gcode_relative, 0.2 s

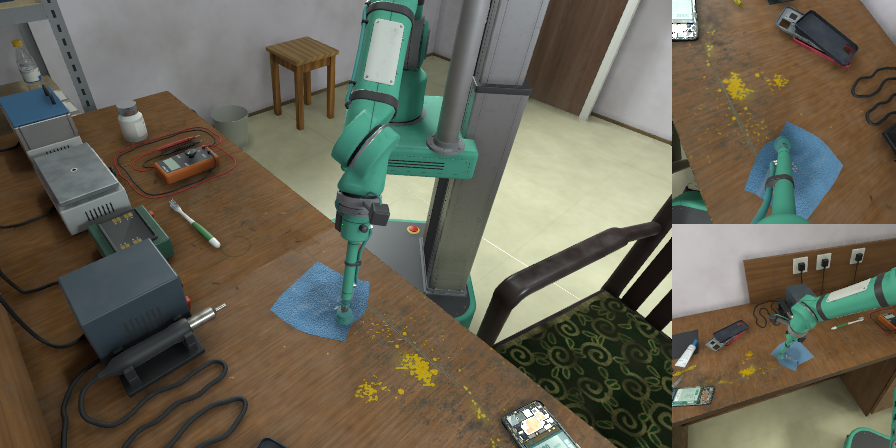R 147 639 -7, 5 40 -92, 88 42 23, 40. Camera 135 1080 609, 5 -75 -66, -100 -8 2

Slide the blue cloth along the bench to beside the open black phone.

G91 G1 X-0.3 Y0.6 Z-0.7 A0.1 B0.1 C0.2 S40.0
